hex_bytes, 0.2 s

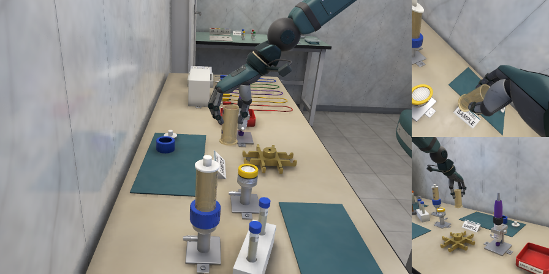R 73 326 838, 0 100 0, -100 0 -3, 33, tips 15 21 124, 21 69 125, 4 70 125. Base. Camera 514, 2 41 91, 100 -4 0

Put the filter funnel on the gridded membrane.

A0E73A7A27FD7F770BCE8800800800800800800800800800800800800
